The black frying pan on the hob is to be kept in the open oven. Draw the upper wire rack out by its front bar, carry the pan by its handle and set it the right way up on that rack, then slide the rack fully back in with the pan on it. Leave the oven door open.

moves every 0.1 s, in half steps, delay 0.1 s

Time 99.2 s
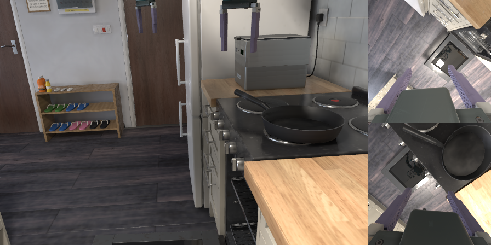C521 R535525451500600500574500433080e520464398 L460517577500600500574500433080e419455540

hold
R490500499500498498500
R476500498500498496500
R450500497499494492500
R422500495497490486500
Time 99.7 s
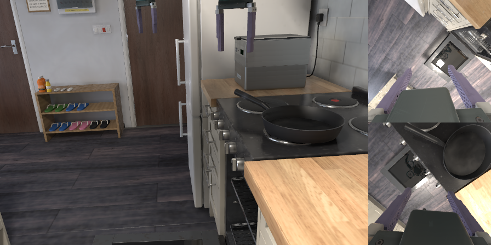C521 R532525451502600500575498434080e519464397 L460517577500600500574500433080e419455540

R406500496497488482500
R408500496499488480487
R428498501497486478500
R455496507498482474473
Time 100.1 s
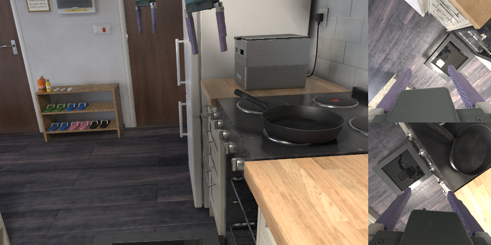C521 R513525450516599499579487441080e511468395 L460517577500600500574500433080e419455540

R483492513498480472500
R497490514496480470461
R505490516496478468500
R507492516496478468476
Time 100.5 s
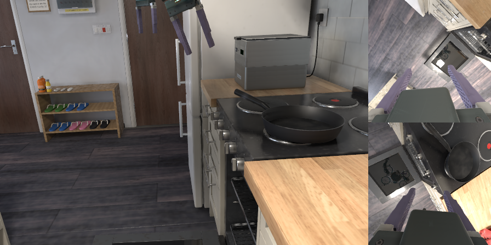C521 R510524453537593501582468453058e505472399 L460517577500600500574500433080e419455540

R507490516496478468500e481512515
R505490518498478468500e467512508
R503490518498478468500e458510501
R503488518496478468500e456506497
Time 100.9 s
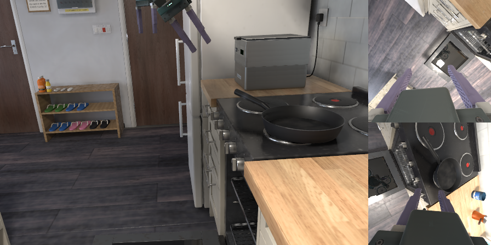C521 R511522456557582506579448467038e501475402 L460517577500600500574500433080e419455540

R503488518496480468500e456502495
R503488518498480468500e458500493
R503488518498478468500e462500492
R501486518498478468500e478500497
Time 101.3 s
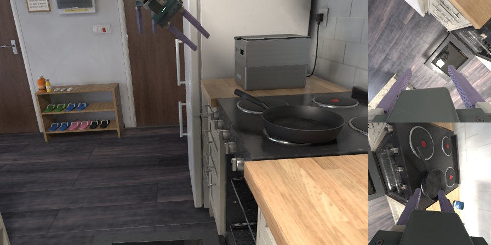C521 R511519460573567514568430479038e492476401 L460517577500600500574500433080e419455540

R501486520496478466500
R501488520496478466500
R501488520496478468500
R501486520498478468500
